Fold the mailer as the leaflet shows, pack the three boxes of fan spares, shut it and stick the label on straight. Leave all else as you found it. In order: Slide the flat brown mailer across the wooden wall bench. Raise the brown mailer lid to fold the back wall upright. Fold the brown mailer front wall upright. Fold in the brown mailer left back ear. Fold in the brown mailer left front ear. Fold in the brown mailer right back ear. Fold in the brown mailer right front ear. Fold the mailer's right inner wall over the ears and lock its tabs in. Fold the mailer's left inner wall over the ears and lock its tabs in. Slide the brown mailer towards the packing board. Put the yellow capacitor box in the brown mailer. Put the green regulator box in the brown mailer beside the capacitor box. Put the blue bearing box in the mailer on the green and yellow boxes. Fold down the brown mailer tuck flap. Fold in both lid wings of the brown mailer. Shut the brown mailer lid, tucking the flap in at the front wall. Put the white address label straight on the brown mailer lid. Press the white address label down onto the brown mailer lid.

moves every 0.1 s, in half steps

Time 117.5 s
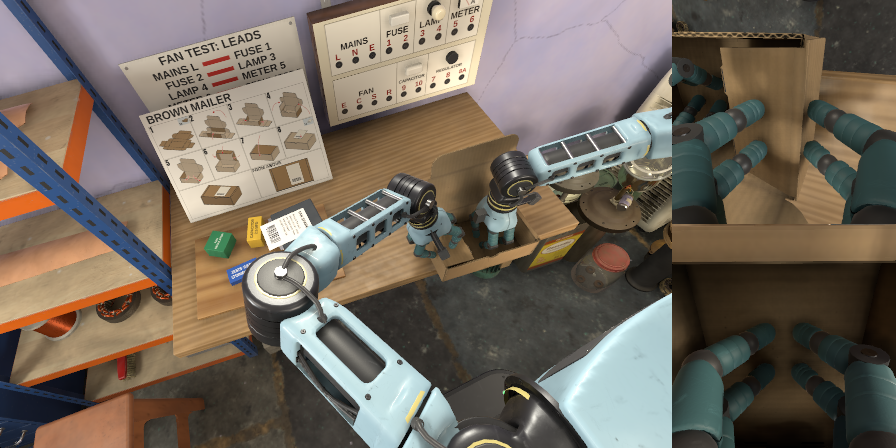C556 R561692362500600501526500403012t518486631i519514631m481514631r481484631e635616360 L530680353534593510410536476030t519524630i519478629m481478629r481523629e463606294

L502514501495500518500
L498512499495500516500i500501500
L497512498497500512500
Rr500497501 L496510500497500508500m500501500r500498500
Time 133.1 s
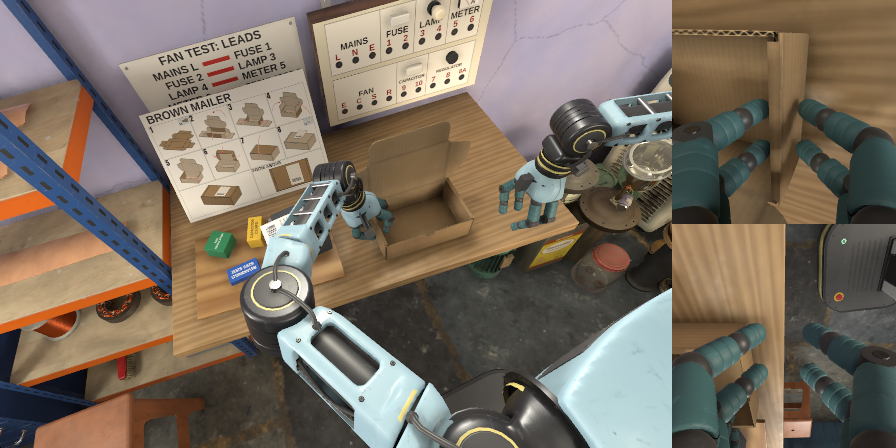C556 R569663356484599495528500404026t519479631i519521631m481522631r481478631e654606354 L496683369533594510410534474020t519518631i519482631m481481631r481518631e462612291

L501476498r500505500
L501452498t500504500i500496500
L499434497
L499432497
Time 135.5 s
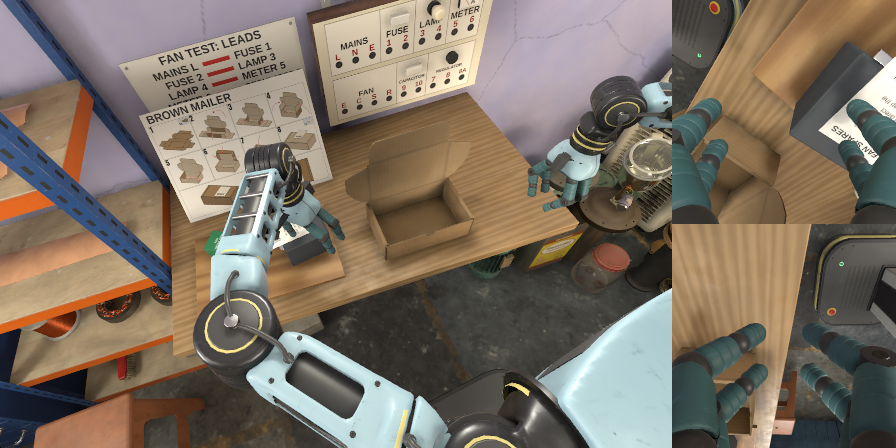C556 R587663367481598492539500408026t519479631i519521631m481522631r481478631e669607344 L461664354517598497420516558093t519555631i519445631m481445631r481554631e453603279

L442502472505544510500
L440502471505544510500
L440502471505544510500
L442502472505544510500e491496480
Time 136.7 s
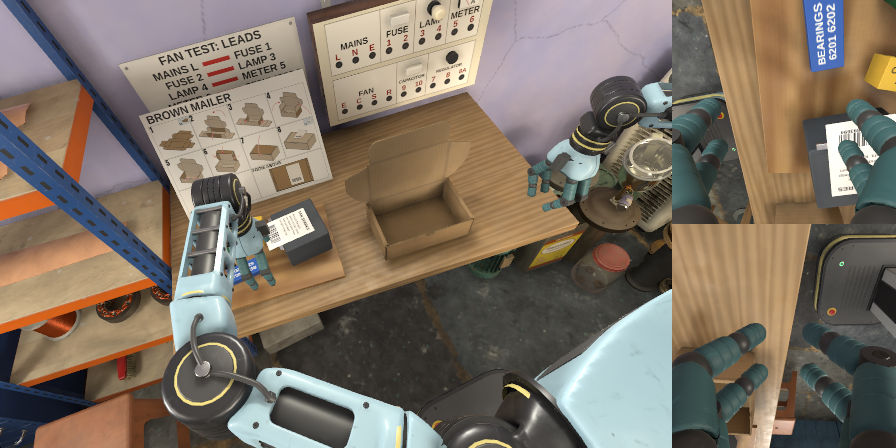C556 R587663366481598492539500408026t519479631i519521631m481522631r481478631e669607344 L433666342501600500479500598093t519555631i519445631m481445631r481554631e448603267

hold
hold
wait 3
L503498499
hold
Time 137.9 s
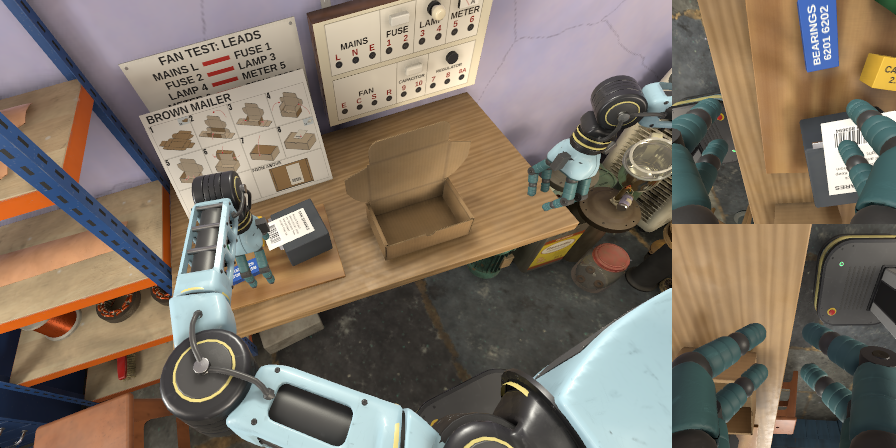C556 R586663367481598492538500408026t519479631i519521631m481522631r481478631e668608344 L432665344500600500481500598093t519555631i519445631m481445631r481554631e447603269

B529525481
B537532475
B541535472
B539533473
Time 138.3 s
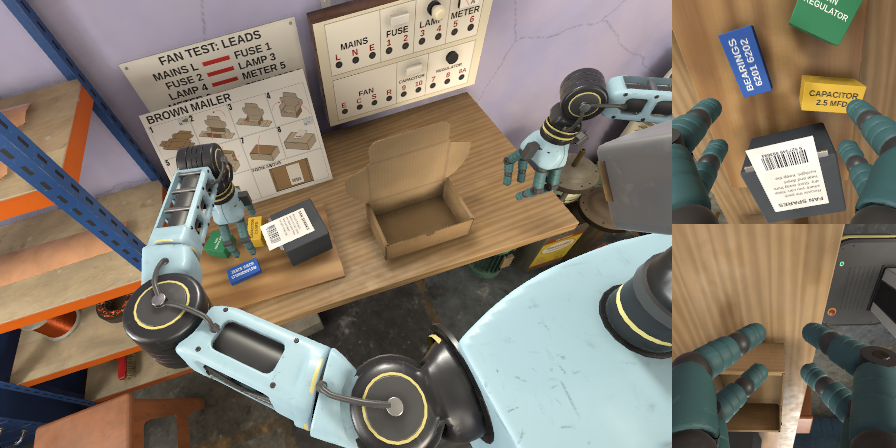C556 R576663375481598493532500405026t519479631i519521631m481522631r481478631e657608346 L421666362500600500487500599093t519555631i519445631m481445631r481554631e431603287

B533528478
B524520484
B512510492
hold
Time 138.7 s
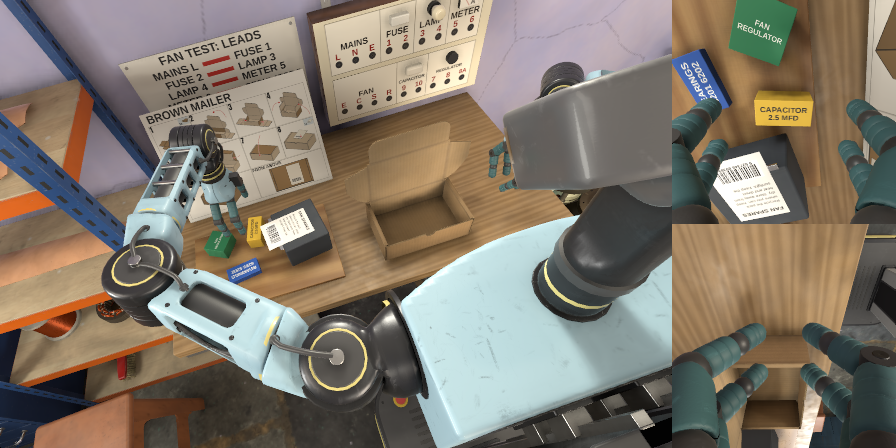C556 R570663381481598494527500404026t519479631i519521631m481522631r481478631e649607348 L414666376500600500492500600093t519555631i519445631m481445631r481554631e420603299

hold
hold
hold
hold
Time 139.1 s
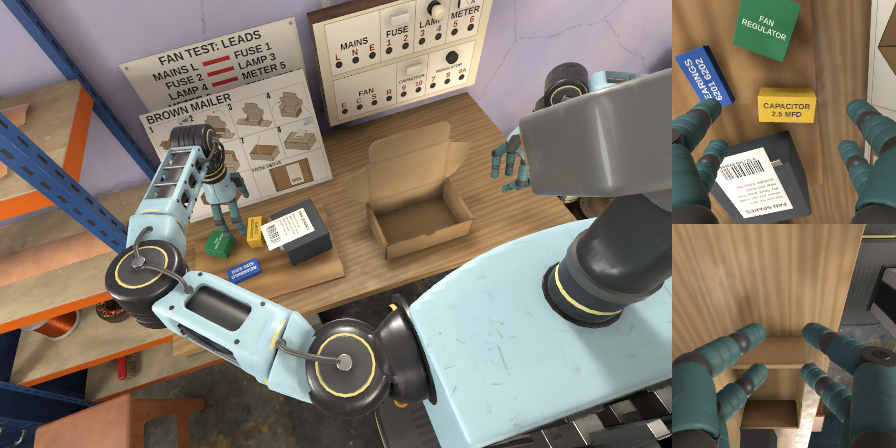C556 R571663381480598494527500404026t519479631i519521631m481522631r481478631e649607348 L415665376500600500492500600093t519555631i519445631m481445631r481554631e421603299

hold
hold
hold
hold
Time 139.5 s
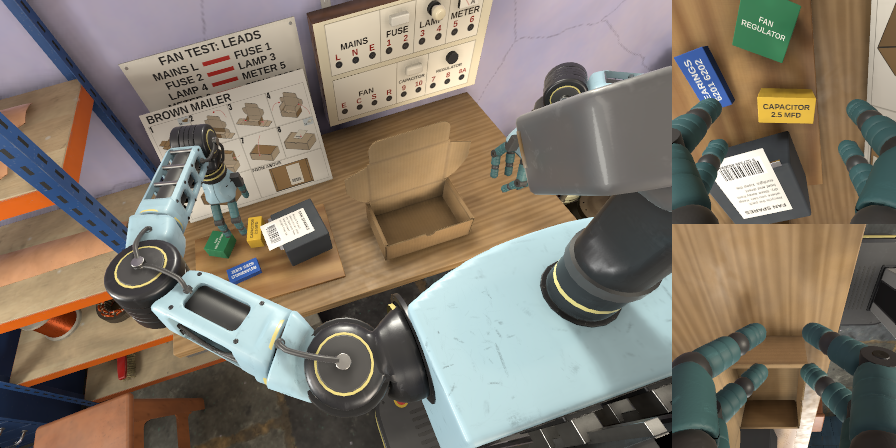C556 R571663381480598494527500404026t519479631i519521631m481522631r481478631e649607348 L414665376500600500492500600093t519555631i519445631m481445631r481554631e421603299

hold
L502538501t500497500i500503500m500503500r500498500
L502574501500502500500i500505501m500505501r500495501
L502592501t500498500i500502500m500503500r500498500
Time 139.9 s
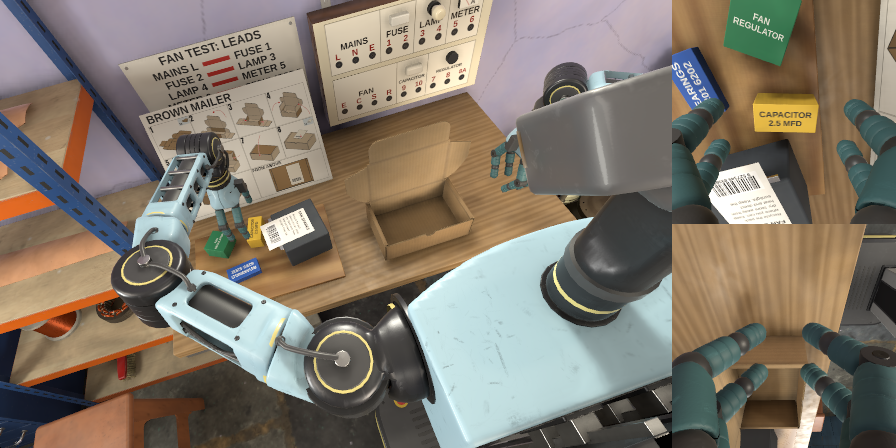C556 R571663381480598494527500404026t519479631i519521631m481522631r481478631e649608348 L415673376500600499493501600088t519552631i519448632m481447632r481552632e421605300

L502584501t500496501i500506501m500507501r500493501
L502570501t499500500i500499500m500499500r500501500
L501558498t500501500m500499500
L501536498t500502499i500498499m500498499r500503499
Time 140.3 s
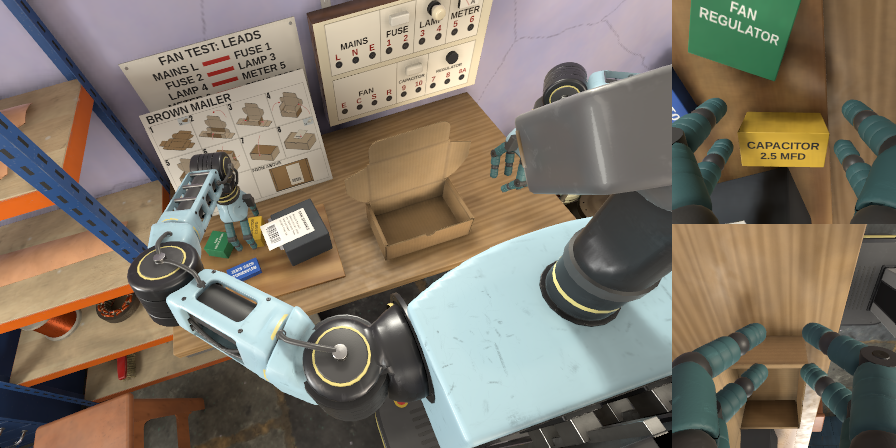C556 R570663381480598494527500404026t519479631i519521631m481522631r481478631e649607348 L415685377500600499493501600086t518551631i519449632m481449632r481551632e422610303

L501518498
L501504498
Lt500494500i500505500m500505500r500495500
Lt500488500i500512500m500512500r500488500
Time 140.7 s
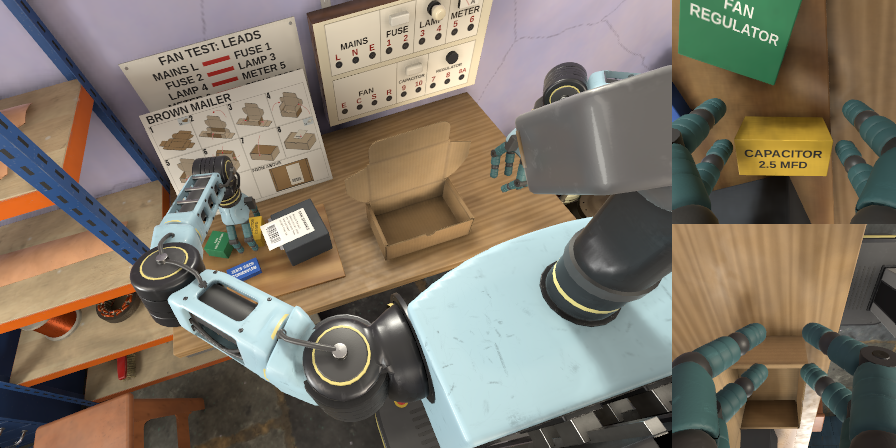C556 R571663381480598494527500404026t519479631i519521631m481522631r481478631e649607348 L415687376500600500493500600086t519551631i519449631m481449631r481552631e423611303

Lt500496501i500505501m500505501r500495501
Lt500493500i500511500m500511500r500489500
Li500504500m500504500r500496500
hold
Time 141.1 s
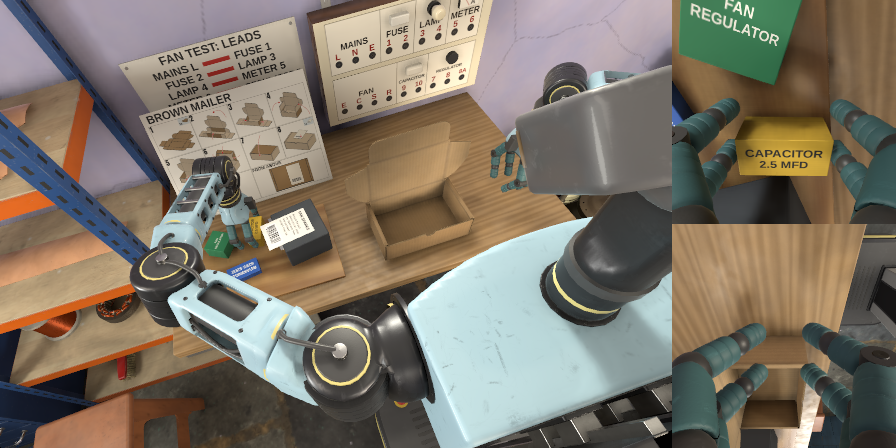C556 R570663381480598494527500404026t519479631i519521631m481522631r481478631e649608348 L415687376500600500493500600066t519541631i519459632m481458631r481543631e423611303

Lt500499500i500501500r500497500
Lt500496500i500508499m500510499r500490499
L501494498t500492500i500514499m500517499r500483499
L499476497t500491499i500515498m500518498r500482498
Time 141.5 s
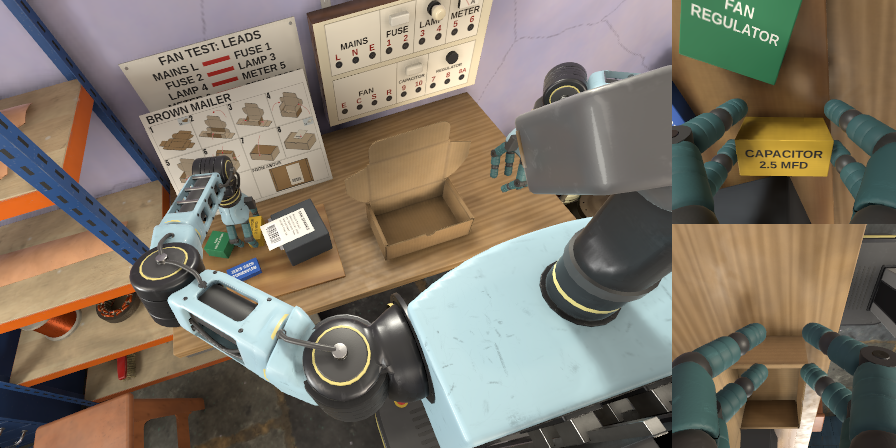C556 R570663381480598494527500404026t519479631i519521631m481522631r481478631e649608348 L415687376500600500493500600052t519536631i519468631m481459631r481542631e422611303

L498450499t500502500i500495500m500502500r500498500
L495414497t500506500r500498500
L492386497r500497500
L496374495m500503500
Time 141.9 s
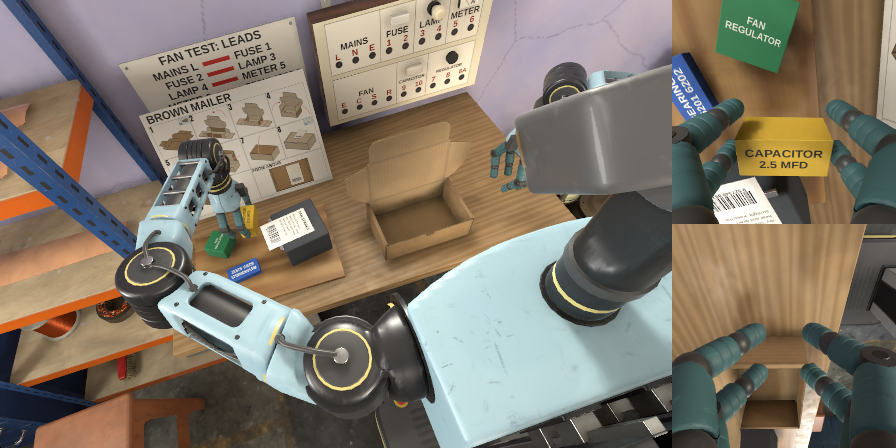C556 R570663381480598494527500404026t519479631i519521631m481522631r481478631e649607348 L414672376500600500493500600062t519540631i519462631m481458631r481543631e421607301

L506380494m500504500r500495500
L535408487500496500500
L566442478500494500500m500505500e494472480
L599474468500490500500r500494500
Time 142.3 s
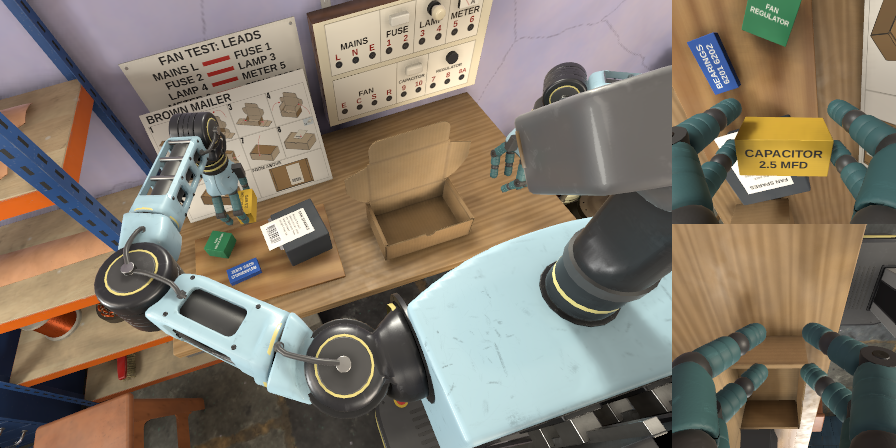C556 R570663381480598494527500404026t519479631i519521631m481522631r481478631e649608348 L420657374499600501491499600063t519540631i519460631m481458631r481542631e420601297

L619494462498488499500m500506500
L630506460498486499500r500493499
L633510459498486499500m500507499
L635510460499488497500
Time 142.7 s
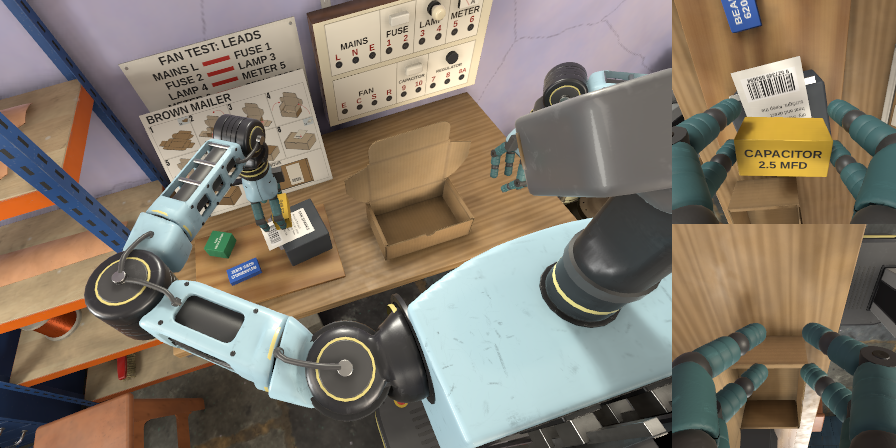C556 R571663381480598494527500404026t519479631i519521631m481522631r481478631e649608348 L442658368499600501483499598063t519540631i519460631m481458631r481542631e419600294

L635510460498488496500r500493500
L635510463498488496500m500508500r500492500
L635512467499488497500
L634512479499490497500e529490559
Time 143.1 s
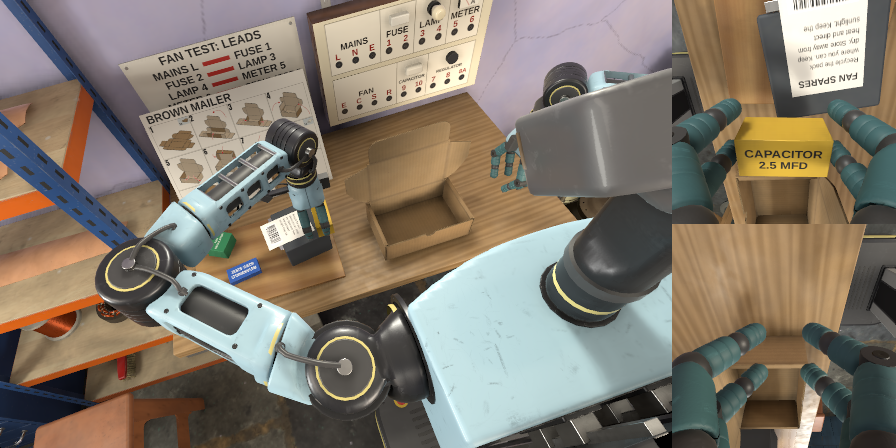C556 R571663381480598494527500404026t519479631i519521631m481522631r481478631e649608348 L465660362499600501475499597063t519540631i519460631m481458631r481542631e421600298

L634514491498492499500m500509500r500491500
L632516509
L632518523m500510500
L633518533r500490500
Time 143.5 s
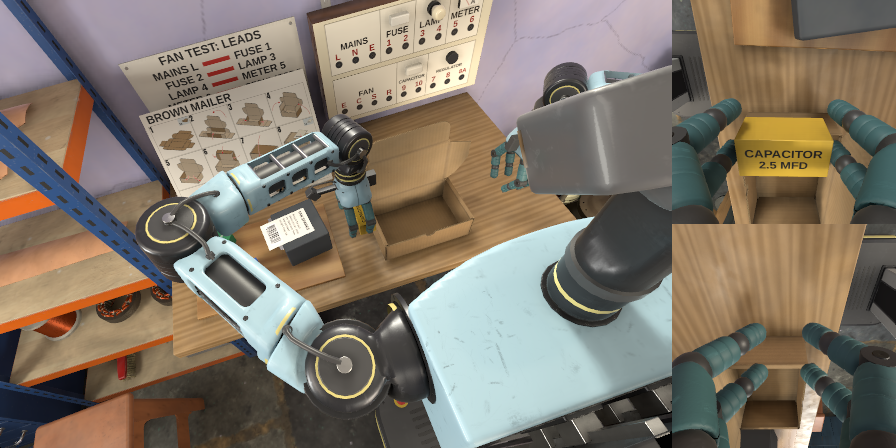C556 R571663381480598494527500404026t519479631i519521631m481522631r481478631e649607348 L488663364499600500473500596063t519540631i519460631m481458631r481542631e429598313

L634518536
L634518536m500511500
L634518536502500497500r500489500
L633518537e611510568
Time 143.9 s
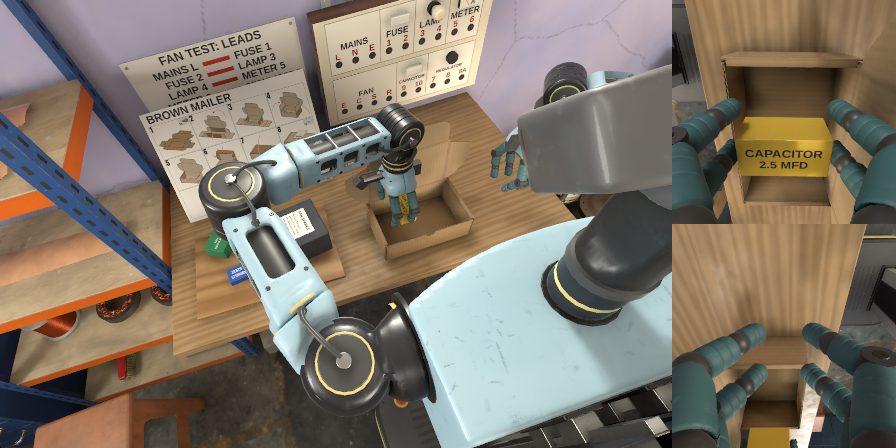C556 R571663381480598494527500404026t519479631i519521631m481522631r481478631e649607348 L511666371499600499473501596063t519540631i519460631m481458631r481542631e446600328

L625518535m500511500
L589512524m500512500r500488500
hold
hold
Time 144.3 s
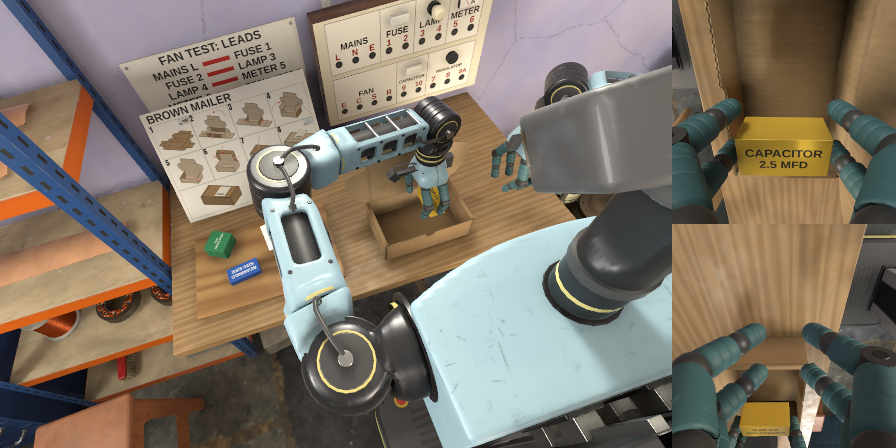C556 R571663381480598494527500404026t519479631i519521631m481522631r481478631e649608348 L525668376499600499473500596063t519540631i519460631m481458631r481542631e460601336

Lm500512499r500487499
L499500497m500513499
hold
L503508499
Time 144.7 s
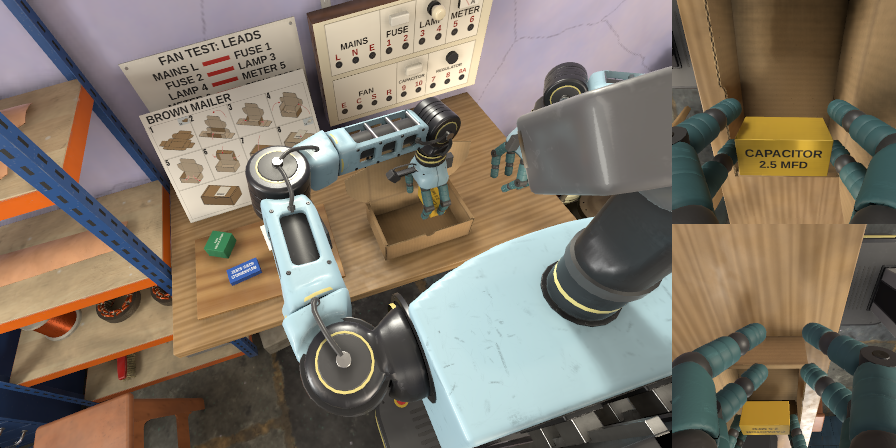C556 R571663381480598494527500404026t519479631i519521631m481522631r481478631e649608348 L525668375500600500473500596063t519540631i519460631m481459631r481542631e460601336

L503538502r500486499
L507572504m500514498
L509592508
L508592505
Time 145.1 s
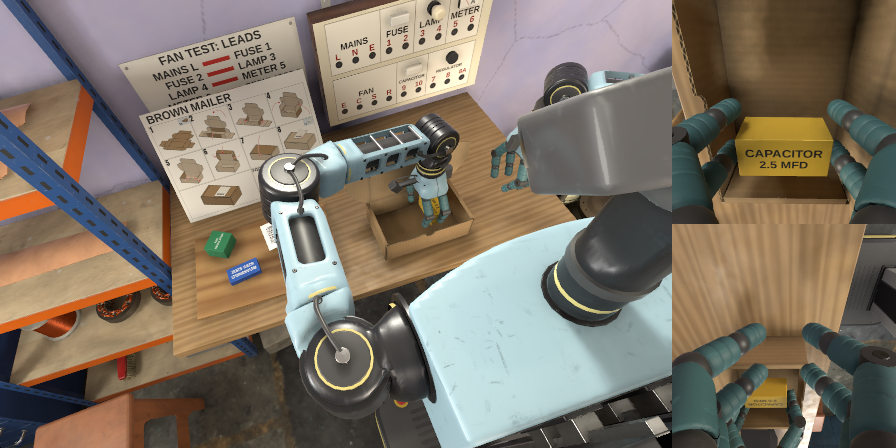C556 R571663381480598494527500404026t519479631i519521631m481522631r481478631e649608348 L526680377500600499473501596063t519540631i519460631m481459631r481542631e463606337

L505572503
L503550499t500507500i500492500m500507500r500493500
L499526497t500508500m500505500r500495500
Lm500504501r500496500
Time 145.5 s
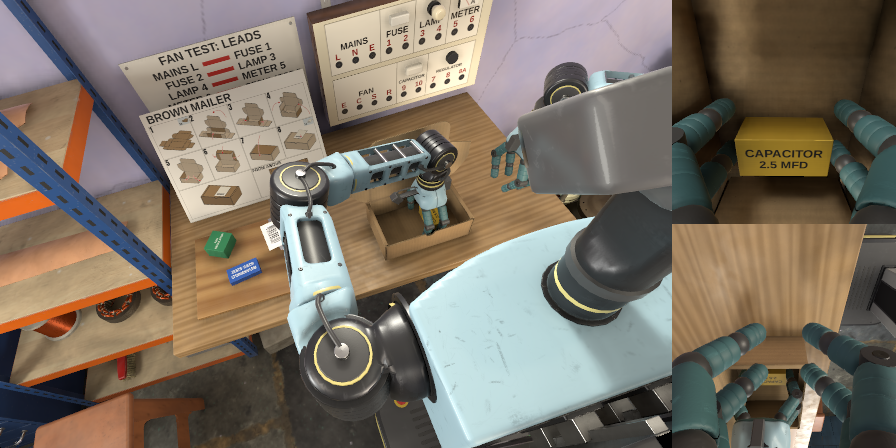C556 R571663381480598494527500404026t519479631i519521631m481522631r481478631e649608348 L527689377500600500473500596075t519546631i519455631m481458631r481542631e465612337

Li500496500m500503501r500497500
Lm500502501r500498500
Lm500501500r500499500
Lm500501500r500500501
Lm500499500r500501500
Lm500499500r500502500
Lm500498500r500502500
Lm500497500r500503500
Lm500496500r500504500
hold
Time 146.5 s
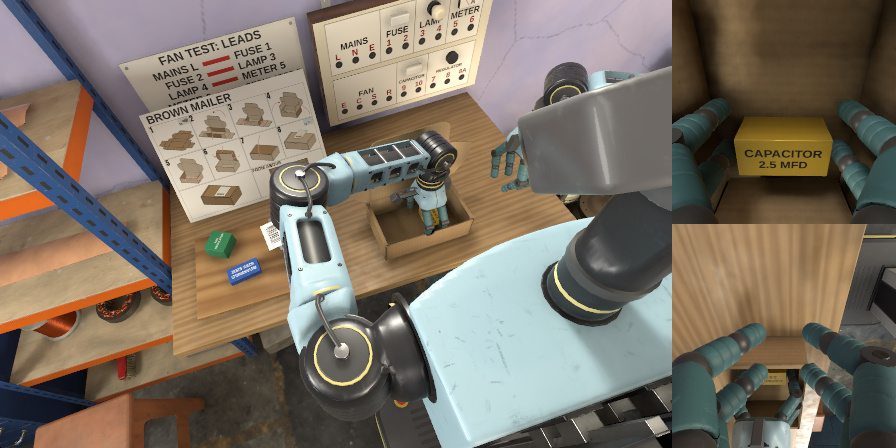C556 R571663381480598494527500404026t519479631i519521631m481522631r481478631e649608348 L527689377500600500473500596079t519548631i519452631m481453632r481547632e465612337

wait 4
L497500498
hold
hold
hold
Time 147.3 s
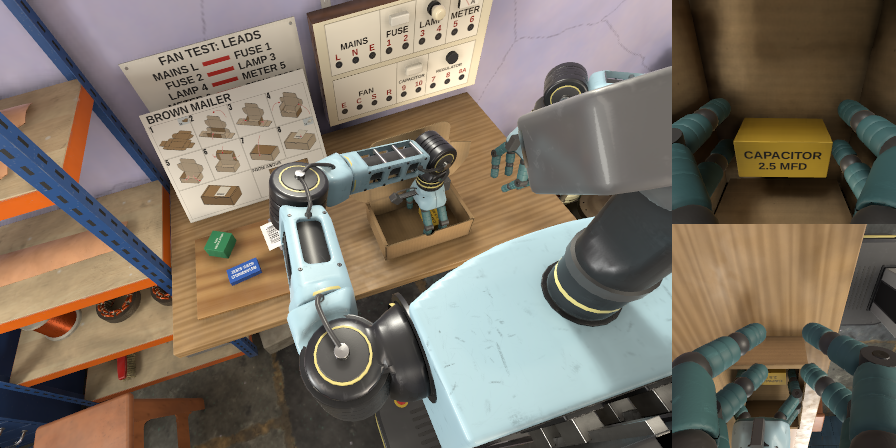C556 R571663381480598494527500404026t519479631i519521631m481522631r481478631e649608348 L527689377500600500473500596079t519548631i519452631m481452632r481548632e465612337

L502468497
L507438497
L512408496
L510402492t500499500i500501500
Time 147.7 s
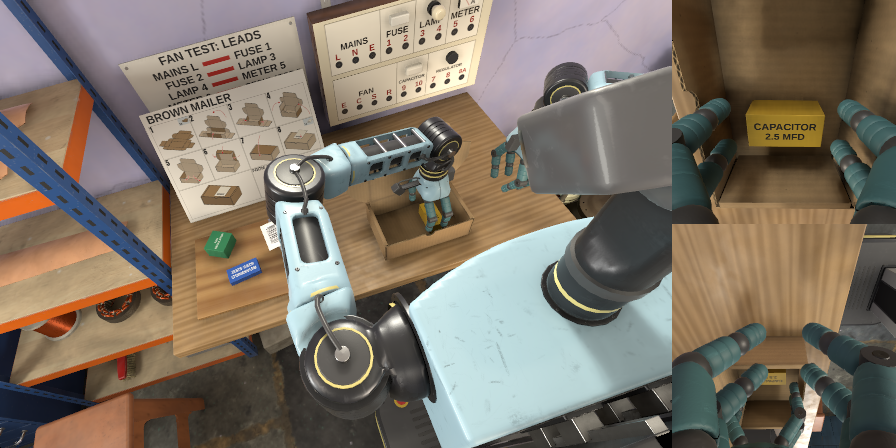C556 R571663381480598494527500404026t519479631i519521631m481522631r481478631e649608348 L528678377500600500473500596079t519548631i519452631m481452632r481548632e464608337

L480416483t500495500i500507500m500505500r500495500
L442440475t500499500i500501500m500499500r500501500
L405464467m500500499r500500499
L384480462
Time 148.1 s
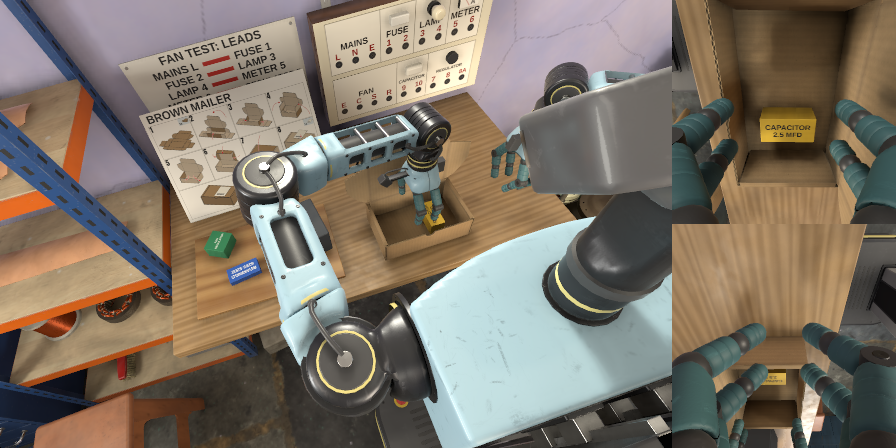C556 R571663381480598494527500404026t519479631i519521631m481522631r481478631e649608348 L521669374500600501473499596075t519546631i519455631m481453632r481547632e456602334

L374486460
L370490458
L370490458e406490421
L370490458e415492417
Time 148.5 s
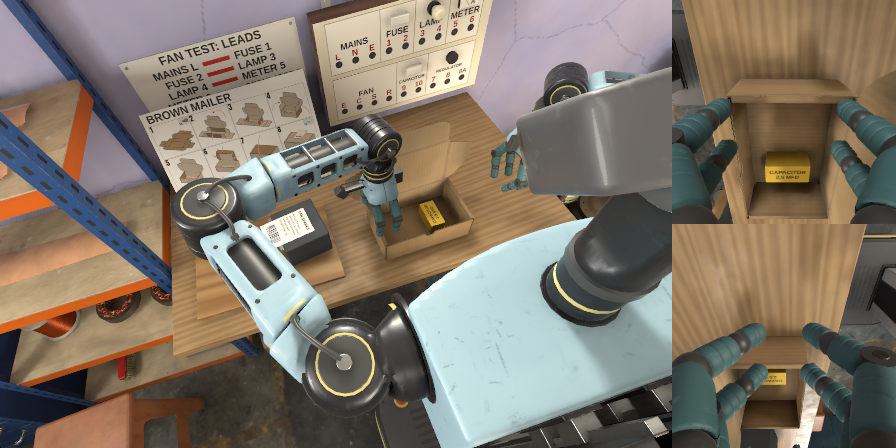C556 R571663381480598494527500404026t519479631i519521631m481522631r481478631e649608348 L499666367501600501473499596077t519547631i519454631m481453631r481547631e437600322

L371490460e423496413
L372490463497502501500e429502407
L369494471499506502500e443502411
L368496480499512502500
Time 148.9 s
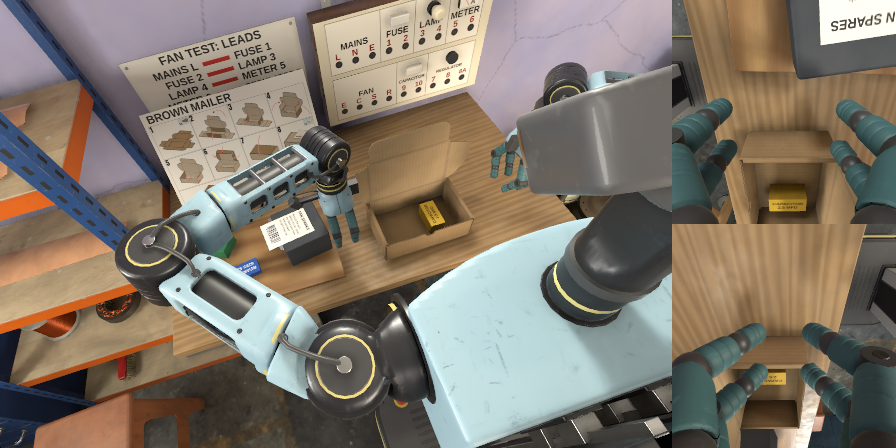C556 R571663381480598494527500404026t519479631i519521631m481522631r481478631e649608348 L474665361501600501475499597077t519547631i519454631m481453631r481547631e424600305

L368498494499516502500
L367500503499520502500
L368502510499524502500
L365502514499526502500
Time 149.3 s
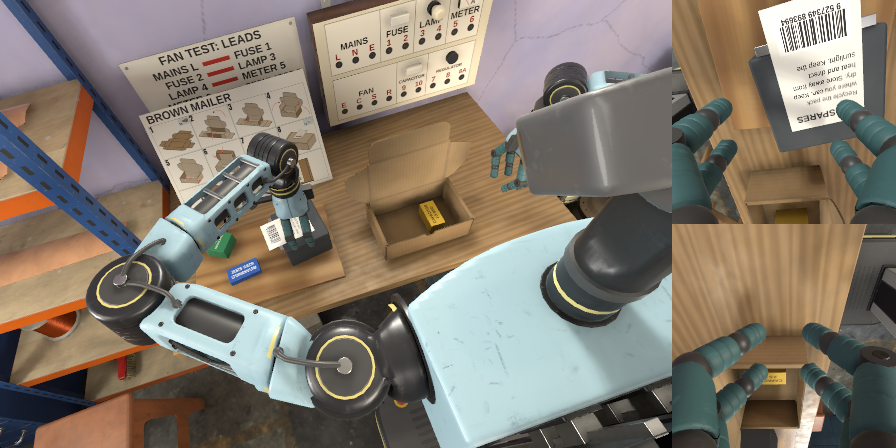C556 R571663381480598494527500404026t519479631i519521631m481522631r481478631e649608348 L451664362501600500487500599077t519547631i519453631m481453631r481547631e418601293

L364502515501526503500
L364502515501526503500
L367504515501526503500
L367504515501526503500
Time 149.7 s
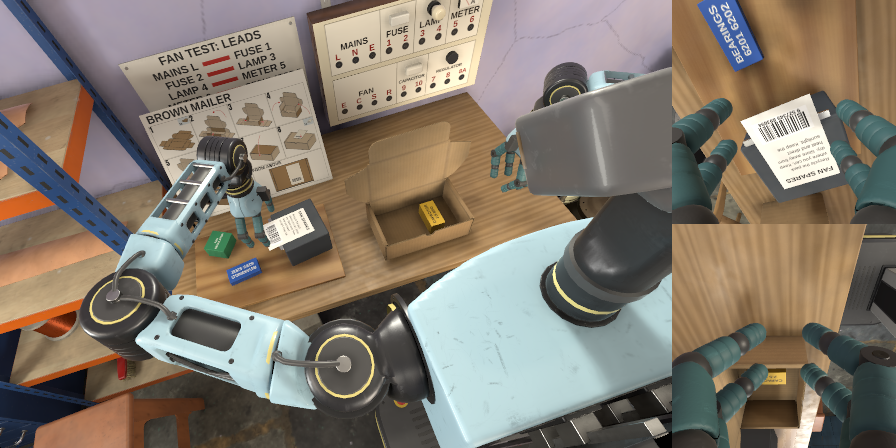C556 R571663381480598494527500404026t519479631i519521631m481522631r481478631e649608348 L428665365501600500503500600077t519547631i519453631m481453631r481547631e417603289

L367502515501526503500e504496509
L367502515501526503500
L365502514501526503500
L373502514501524503500
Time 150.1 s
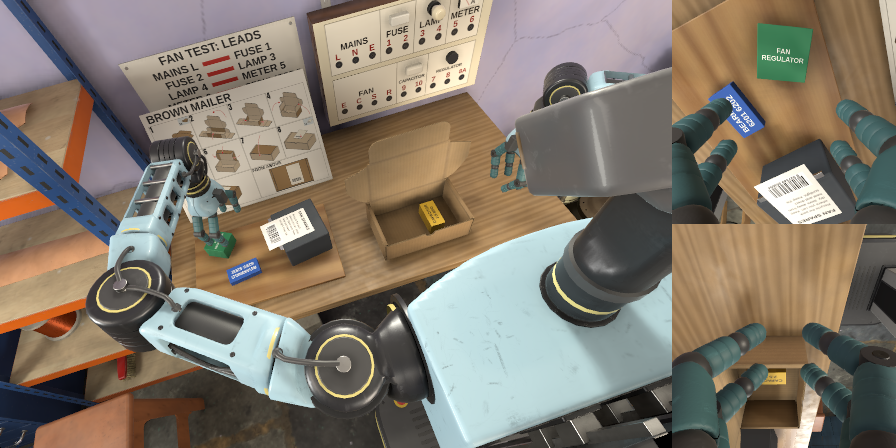C556 R570663381480598494527500404026t519479631i519521631m481522631r481478631e649608348 L405665368501600500519500598077t519547631i519453631m481453631r481547631e418603292

L411502509501518503500
L455500504
L487500499
hold
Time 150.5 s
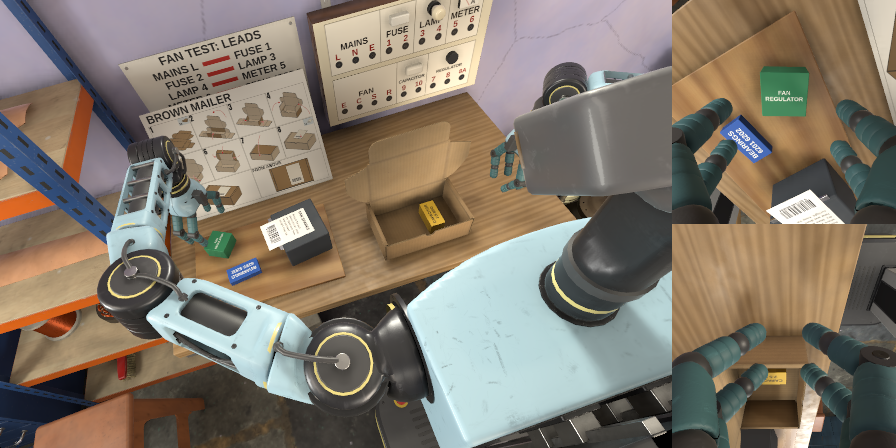C556 R570663381480598494527500404026t519479631i519521631m481522631r481478631e649608348 L396666369501600500525500597077t519547631i519453631m481453631r481547631e419604296

hold
L499538497t500499500m500502500r500498500
L498576499t500495500i500506500m500507500r500493500
L498592499t500498500i500502500m500503500r500497500
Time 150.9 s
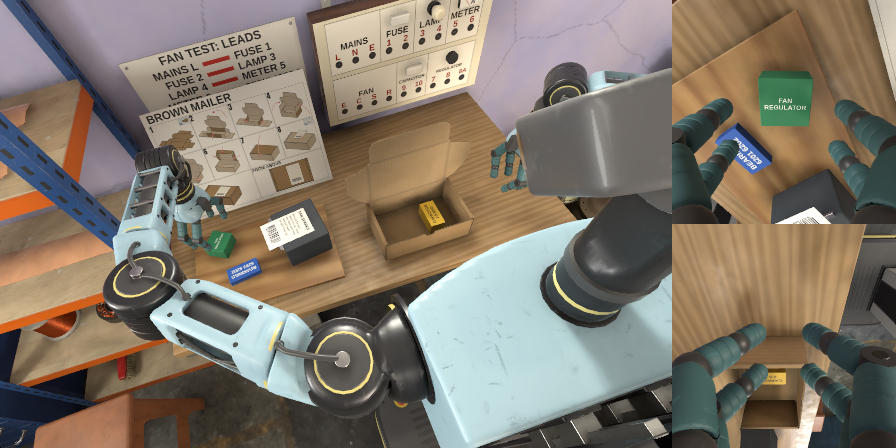C556 R571663381480598494527500404026t519479631i519521631m481522631r481478631e649608348 L396673369500600499524500597073t519544631i519455631m481456631r481544631e419605297

L498584499t500495500i500507500m500508500r500492500
L501570498t500501500i500499500m500499500r500501500
L502558497t500501500i500499500
L502538497
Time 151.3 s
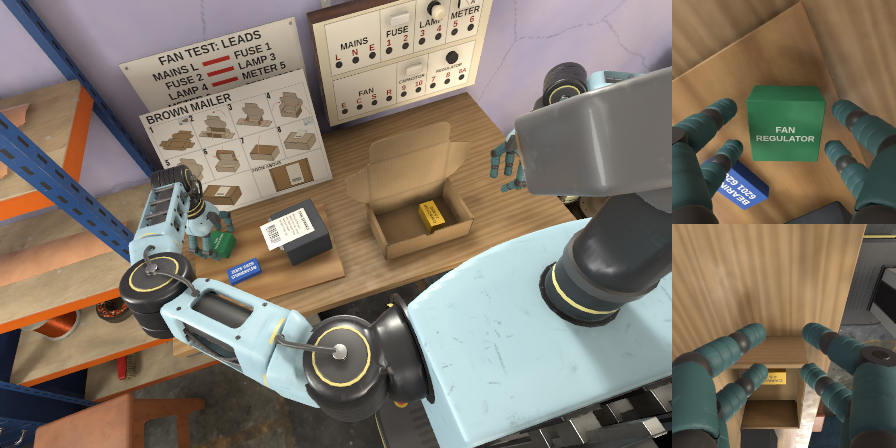C556 R570663381480598494527500404026t519479631i519521631m481522631r481478631e649608348 L396686369500600499524501597071t519544631i519457631m481457631r481543631e421611299

hold
hold
Lt500494500i500505500m500507500r500493500
Lt500488500i500511500m500512500r500488500
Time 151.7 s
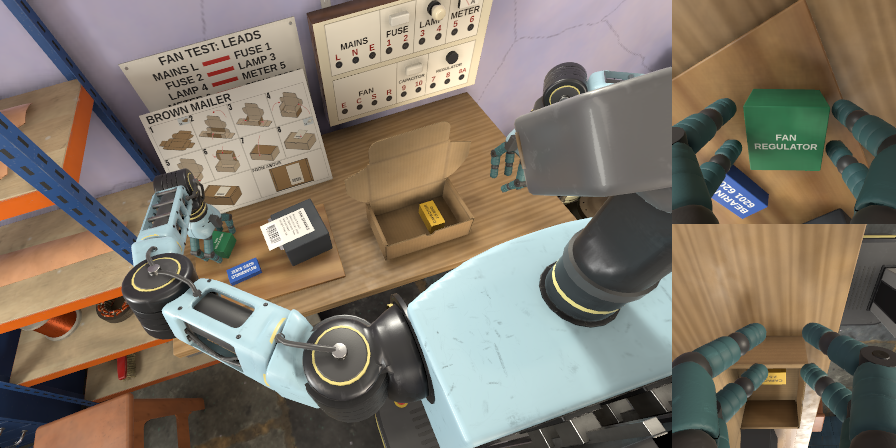C556 R570663381480598494527500404026t519479631i519521631m481522631r481478631e649608348 L396687369500600500524500597068t519542631i519458631m481458631r481542631e421611299

Li500511500
Lt500497500i500505500m500506500r500494500
Lt500494499i500511498m500511499r500489499
Lt500490498i500516497m500518497r500483497
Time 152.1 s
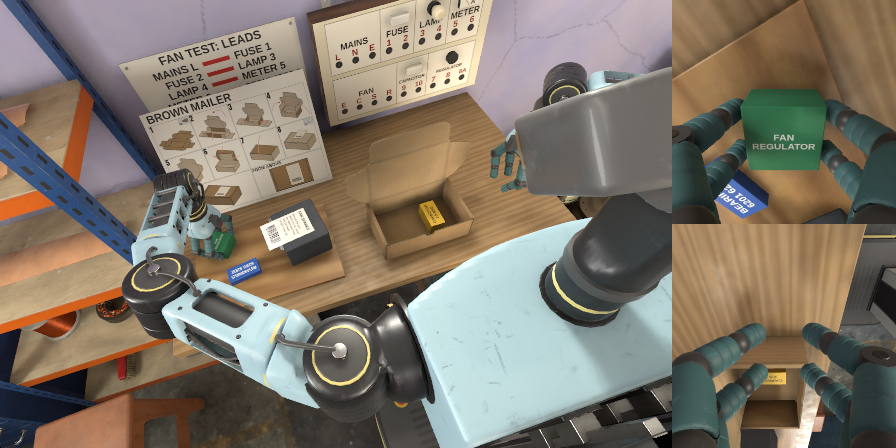C556 R570663381480598494527500404026t519479631i519521631m481522631r481478631e649608348 L396687369500600500524500597054t519535631i519465631m481465631r481535631e421611299

L501494498t500489498i500517497r500482497
L501476498
L503452499
L503418499
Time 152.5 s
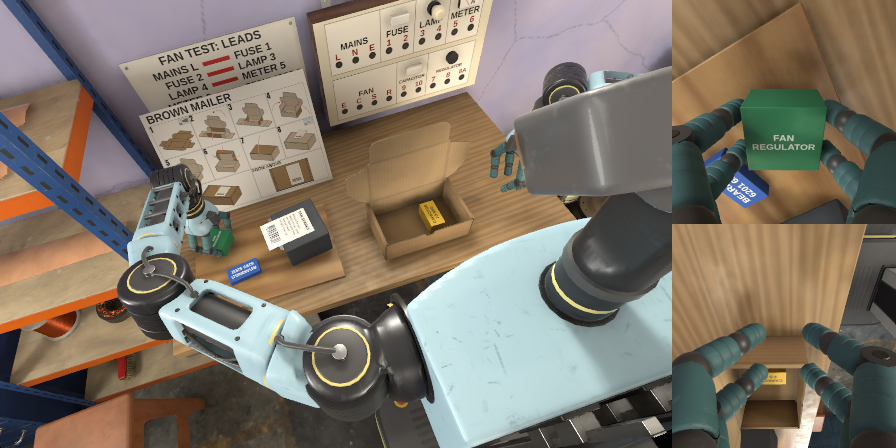C556 R570663381480598494527500404026t519479631i519521631m481522631r481478631e649608348 L396684369500600500525500597051t519533630i519466631m481467631r481534631e420610298

L504392498
L512382496500498500500
L525392495500494500500
L556420491500488500500e493468477
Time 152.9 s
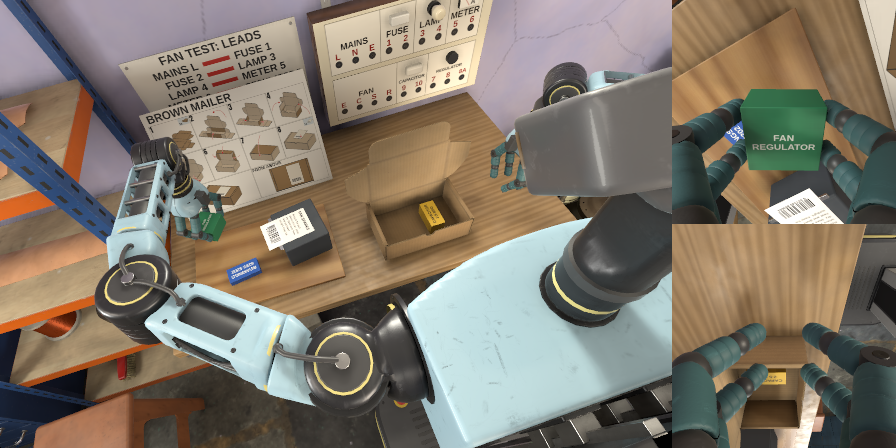C556 R570663381480598494527500404026t519479631i519521631m481522631r481478631e649608348 L399664369500600501522500597051t519533630i519466631m481467631r481533631e419604295

L587452487498484499500
L611478483498478499500
L624492480498476499500
L632498480499474497500
